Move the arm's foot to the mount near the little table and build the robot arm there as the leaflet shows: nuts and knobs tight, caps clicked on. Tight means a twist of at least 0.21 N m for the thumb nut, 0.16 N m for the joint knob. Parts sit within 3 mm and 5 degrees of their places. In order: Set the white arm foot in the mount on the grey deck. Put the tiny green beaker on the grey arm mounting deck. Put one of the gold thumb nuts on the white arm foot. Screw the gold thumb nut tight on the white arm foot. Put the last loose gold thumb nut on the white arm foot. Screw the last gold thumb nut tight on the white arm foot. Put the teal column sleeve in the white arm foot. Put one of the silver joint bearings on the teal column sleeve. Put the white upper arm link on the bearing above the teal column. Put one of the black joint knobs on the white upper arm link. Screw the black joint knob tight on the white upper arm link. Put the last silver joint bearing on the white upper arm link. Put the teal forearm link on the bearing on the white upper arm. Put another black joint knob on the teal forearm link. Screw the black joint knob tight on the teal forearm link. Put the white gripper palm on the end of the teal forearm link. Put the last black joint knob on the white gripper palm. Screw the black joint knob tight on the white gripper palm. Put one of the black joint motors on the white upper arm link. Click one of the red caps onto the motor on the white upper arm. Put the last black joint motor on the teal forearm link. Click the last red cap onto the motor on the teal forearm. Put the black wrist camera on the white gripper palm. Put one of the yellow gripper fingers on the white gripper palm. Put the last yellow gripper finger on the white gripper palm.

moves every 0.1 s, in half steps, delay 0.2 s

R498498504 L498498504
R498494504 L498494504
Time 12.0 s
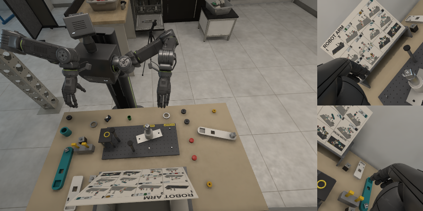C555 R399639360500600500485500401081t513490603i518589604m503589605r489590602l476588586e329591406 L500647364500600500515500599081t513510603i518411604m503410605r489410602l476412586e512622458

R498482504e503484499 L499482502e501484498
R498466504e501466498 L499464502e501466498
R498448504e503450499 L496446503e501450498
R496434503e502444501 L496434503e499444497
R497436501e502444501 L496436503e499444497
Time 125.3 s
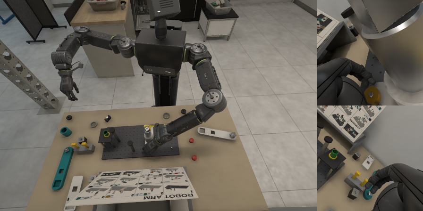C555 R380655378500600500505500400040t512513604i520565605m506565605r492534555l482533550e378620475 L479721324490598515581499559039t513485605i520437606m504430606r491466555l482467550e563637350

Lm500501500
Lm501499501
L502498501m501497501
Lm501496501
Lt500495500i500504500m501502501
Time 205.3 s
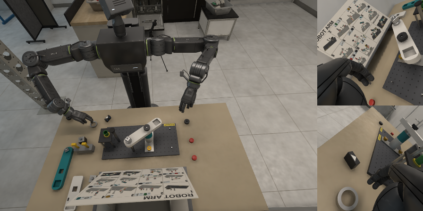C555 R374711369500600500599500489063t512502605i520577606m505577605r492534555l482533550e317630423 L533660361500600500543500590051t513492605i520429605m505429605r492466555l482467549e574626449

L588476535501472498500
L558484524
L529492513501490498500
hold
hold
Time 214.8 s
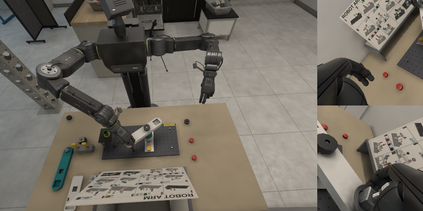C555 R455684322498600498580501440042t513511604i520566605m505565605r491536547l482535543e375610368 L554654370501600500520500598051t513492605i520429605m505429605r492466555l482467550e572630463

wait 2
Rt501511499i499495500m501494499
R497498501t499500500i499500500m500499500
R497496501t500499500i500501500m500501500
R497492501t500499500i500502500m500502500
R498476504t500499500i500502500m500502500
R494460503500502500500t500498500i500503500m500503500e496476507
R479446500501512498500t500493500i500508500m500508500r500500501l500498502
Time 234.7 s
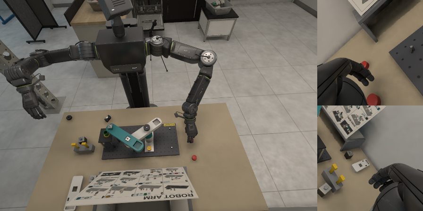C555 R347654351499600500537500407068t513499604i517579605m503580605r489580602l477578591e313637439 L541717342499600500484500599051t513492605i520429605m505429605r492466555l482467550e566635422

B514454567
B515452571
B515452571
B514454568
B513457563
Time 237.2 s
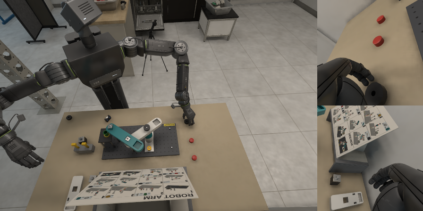C555 R366654295500600500574500433068t513499604i517579605m503580605r489580602l477578591e297637358 L544725373500600500441499581051t513492605i520429605m505429605r492466555l482467550e530639455

hold
hold
Lt500495500i500505500m500506500
Lt500489500i500511500m500511500
Lt500498500i500501500m500501500
Lt500490499i500504499m500504499r500500499l500500499
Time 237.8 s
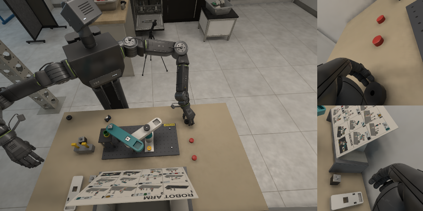C555 R365654295500600500574500433068t513499604i517579605m503580605r489580602l477578591e297637358 L544725373500600500441500581046t513490605i520431605m505432605r492466555l482467550e530639455

Lt500498500i500504500m500504500r500500501l500501500
Lt500496500i500505500m500505500
Lt500499500i500501500m501500500r500500501
Lt501488498i499503499m500502499r500500499l500499499
Lt502479494i499507498m500507497r500500497l501500498
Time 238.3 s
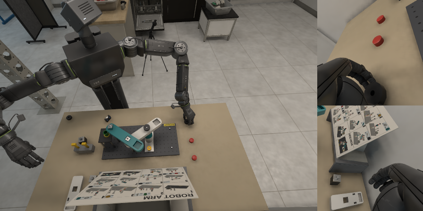C555 R365654295500600500574500433068t513499604i517579605m503580605r489580602l477578591e297637358 L544725373500600500441500581034t512484605i520437606m505438605r492466556l482468550e530639455

Lt502476493i499511498m499510497l501500498
Li499512498m500511497r500500497l501500498
Lt502478493i499514497m500512496l501500498
Li498514497r500500498
Lr500500498l500500498
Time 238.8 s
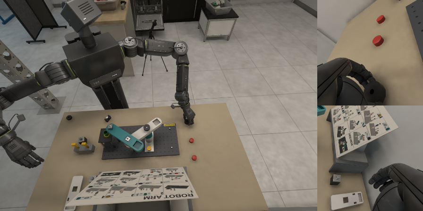C555 R366654295500600500574500433068t513499604i517579605m503580605r489580602l477578591e297637358 L544725373500600500441500581030t513480604i520437605m505438605r492467553l483467547e530639455

hold
Lr500500498l500500498
L499496502
L499478502
L497456501r500499498l500499499
L490430497
L484410492500502500500
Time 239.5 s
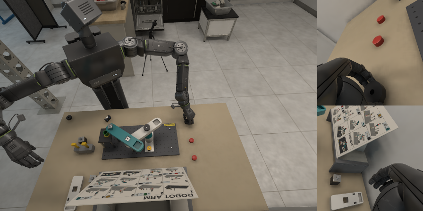C555 R366654295500600500574500433068t513499604i517579605m503580605r489580602l477578591e297637358 L544725373500600500441500581030t513481604i520437605m505438605r492467549l482467544e530639455

L468394483500504500500e502460513
L452386475500508500500e503458504
L435388465500510500500m499511497r499499499l500499499
L421394458502510501500
L410404452502512501500
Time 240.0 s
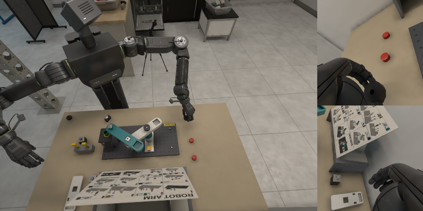C555 R366654295500600500574500433068t513499604i517579605m503580605r489580602l477578591e297637358 L540706371500600500443501582030t513481604i520437605m505438605r492466548l482466544e530632459

L401412447502512501500
L396422445500514500500
L392428443499514502500e497468421
L389436441499516502500
L387442440499514502500
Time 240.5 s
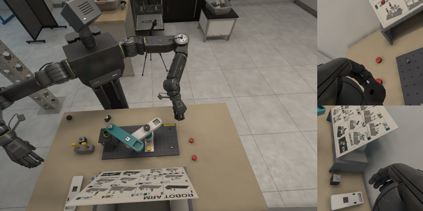C555 R365654295500600500574500433068t513499604i517579605m503580605r489580602l477578591e297637358 L519685359500600500451500587030t513480604i520437605m504439605r491465547l482465543e531625448

L384448441500516500500
L383452438500516500500e474468396
L382456437500516500500
L382460437500516500500
L379466438499516502500
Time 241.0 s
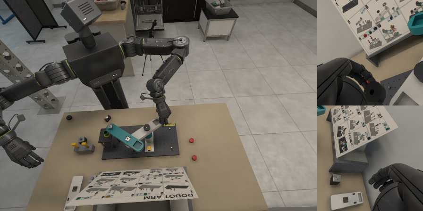C555 R365654295500600500574500433068t513499604i517579605m503580605r489580602l477578591e297637358 L498674346500600500460500591030t513480604i520437605m504439605r491465547l482465543e528620432

L379470438499514502500e444482396
L383476440499514502500e436484398
L387480440499514502500e430474406
L398488448499514502500e430470420
L413498456497512501500e437476435
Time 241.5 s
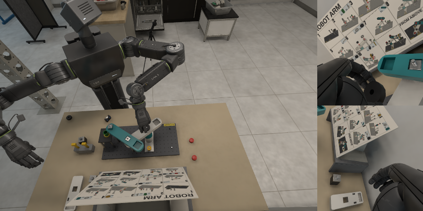C555 R365654295500600500574500433068t513499604i517579605m503580605r489580602l477578591e297637358 L473667332500600501470499595030t513480604i520437605m504439605r491465547l482465543e518615409

L441512471498508499500
L466524484t501479494m501511497r500499500
L486520492
L496512498497502501500
L499504502t501479494i498512498m501510497
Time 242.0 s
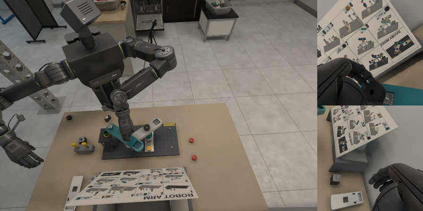C555 R365654295500600500574500433068t513499604i517579605m503580605r489580602l477578591e297637358 L456668323500600501477499597030t513480604i520437605m504439605r491465547l482465543e507611396

Lt501480494i498511498m501509497
Lt501481495i498510498
Lt502482495m500508498
L502500505499500502500t502483496i499510498
L502502508496500503500t502486496i499508498m500507498
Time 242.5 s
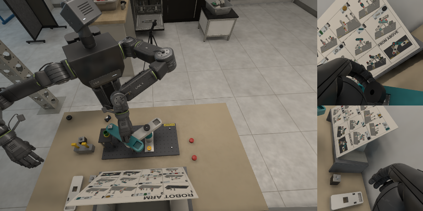C555 R365654295500600500574500433068t513499604i517579605m503580605r489580602l477578591e297637358 L455670322500600500478500598030t512481604i520437605m506439605r491464547l482465543e506612395

L504504509494500503500t501488497i499507498m500506498
L505506507
L503508506t502484496i499508499m500507498
L501510503t502483496
L501510503i499509499
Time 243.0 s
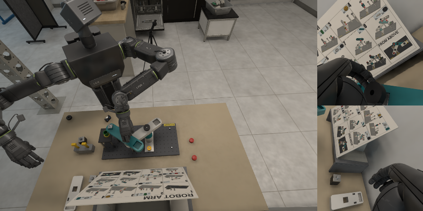C555 R365654295500600500574500433068t513499604i517579605m503580605r489580602l477578591e297637358 L455670323498600497478502597031t512482604i520438605m505439605r491464547l482465543e508613396

L501510503
L501510503
L501510503
L501508503
Lt502483496m500508498
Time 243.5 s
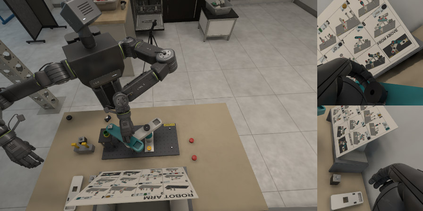C555 R365654295500600500574500433068t513499604i517579605m503580605r489580602l477578591e297637358 L456673323498600497478502597031t512481604i520438605m505439605r491464547l482465543e508615396

Lt502482496i498510498
hold
Lt503481495
Lt503479494i499511497m500510497
Lt502483496i499509498m500508498
L499502502503500499500t500494499i500503499m500503499
L501502503506500497500t500501500i500499500m500499500
L513502505t500501500i500499500m500498500
L527502510t500502500i499498500m500498500
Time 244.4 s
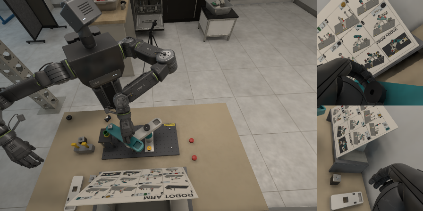C555 R365654295500600500574500433068t513499604i517579605m503580605r489580602l477578591e297637358 L456674323499600498478502597032t512482604i520437605m505438605r491464547l482465543e507615396

L526500523t500502500i499498500m500498500
L514498537t500504500i499496500m500497500e518492521
L487498529i500497500e499490502
L460498511
L444498502
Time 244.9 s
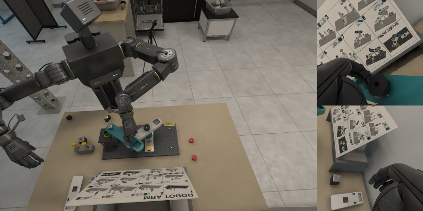C555 R365654295500600500574500433068t513499604i517579605m503580605r489580602l477578591e297637358 L459674325500600500478500598039t512485604i520432605m505435605r491464547l482465543e510615398

L439498499i501504500
L458500473i501506501
L488500446m501509499
L524498451i500502500m501508499
L551498473t500501500m500502500r500501502l500501502e516502513
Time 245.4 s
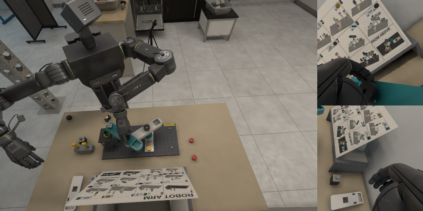C555 R365655295500600500574500433068t513499604i517579605m503580605r489580602l477578591e297637358 L450674325500600500478500597045t513487604i520431605m505428606r491464547l482465543e505614393

L564498491m500499500r500503503l500501504
L565498501
L542498531t494496500r500500502
L511500560t494491500r500500501
L475500555r500500501l501500501
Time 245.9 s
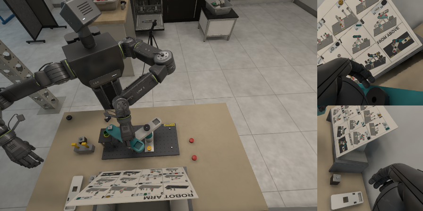C555 R365654295500600500574500433068t513499604i517579605m503580605r489580602l477578591e297637358 L458674319500600500478500598049t517495605i520433605m505434605r491467550l482466546e506615395

L452498531t500498500r500500502l501501502e483494484
L438498515t501500500i500502500r500500502e467494469
L438498506i500504500e463494467
L459500476t501501500r500500501l500500501e463502467
L490498447i500505500m500508500e469506472
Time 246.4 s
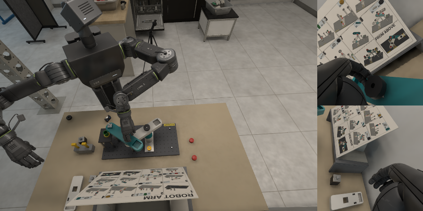C555 R366654295500600500574500433068t513499604i517579605m503580605r489580602l477578591e297637358 L455674326500600500477500597045t512487605i520429605m505431605r492467552l482467548e508614396

L525498452i500501500m500507500r500499501
L550498474i500499500m500501500
L564500491r500500501l500500501
L565500501r500500501
L542498531t495496500m500499500r500500501
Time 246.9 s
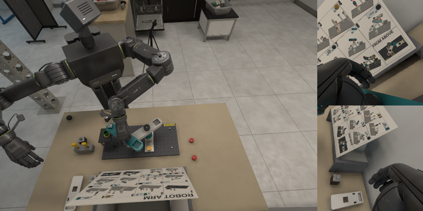C555 R365654295500600500574500433068t513499604i517579605m503580605r489580602l477578591e297637358 L453674319500600500478500598042t515489605i520434605m505435605r492466554l482467549e504615392

L513500561t494491499
L475500555
L452498531t500498500e482492483
L438498515t501501500i500502500
L438498506
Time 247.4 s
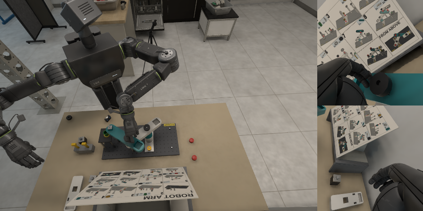C555 R366654295500600500574500433068t513499604i517579605m503580605r489580602l477578591e297637358 L459674325500600500478500597042t511487604i520432605m505433605r492466555l482467550e510615398

L459498476t501501500i501507500
L490498447m501508499
L526498451i500501500m501507499
L551500473m500502500
L564500491i500499500e526500523
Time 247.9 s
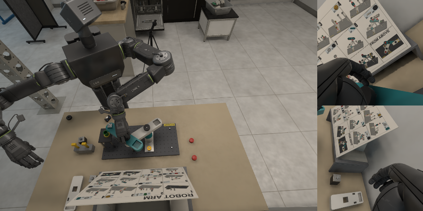C555 R365654295500600500574500433068t513499604i517579605m503580605r489580602l477578591e297637358 L450674322500600500478500598042t512488604i520435606m505432605r492466555l482467550e503615392

L565500501i500499500m500499500e529498527
L544500532t494495500m500499500e532492533
L513500561t494491500
L477500556t497494500
L451498533t500499500r500500501
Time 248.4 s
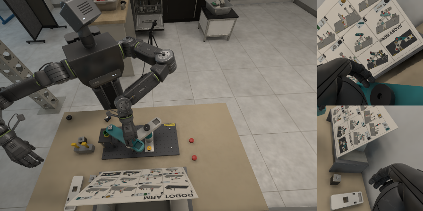C555 R365654295500600500574500433068t513499604i517579605m503580605r489580602l477578591e297637358 L460674321500600500478500597044t513490604i520434605m505434605r492466555l482467550e509615398

L435498515
L436498505t501501500
L459498474t501501500i500507500
L490500447m501508499
L526498451i500501500m500507499e490506490
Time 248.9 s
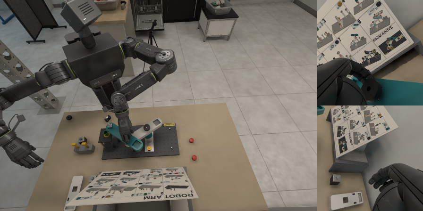C555 R366654295500600500574500433068t513499604i517579605m503580605r489580602l477578591e297637358 L452674326500600500477500597047t512488604i520430606m505426606r492466556l482467550e506615395

L552500475m500502500e512498511
L566500492i500499500m500499500e526500523
L566498494
L550498495t495495500
Lt494490500
